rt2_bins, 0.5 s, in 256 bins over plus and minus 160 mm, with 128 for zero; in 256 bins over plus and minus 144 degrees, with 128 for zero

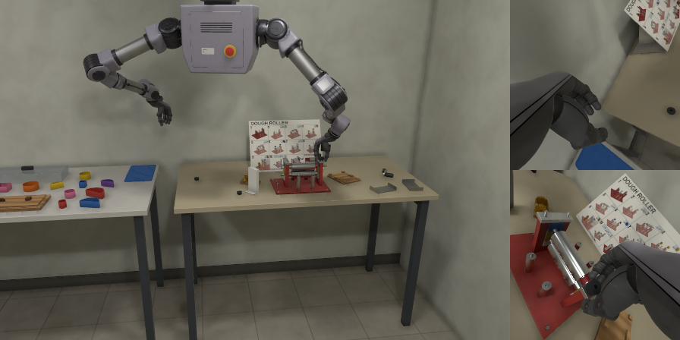R 295 -437 161, 0 -2 -100, 72 69 -2, 35, tips 15 22 124, 23 72 126, 5 71 126, -11 40 66, -27 38 60. L 318 385 311, 1 0 -100, -94 34 0, 31, tips 15 -24 124, 23 -70 125, 5 -70 125, -13 -70 121, -33 -71 109. Base. Camera -1744 -383 822, 93 13 -34, 14 -99 0

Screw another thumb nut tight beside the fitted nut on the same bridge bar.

0 128 127 128 128 128 172 162 128 128 128 128 128 128 128 128 128 128 128 128 128 128 128 128 128 128 128 128 128 173 128 128 128 128 128 128 128 128 128 128 128 128 128 128 128 128 128 128
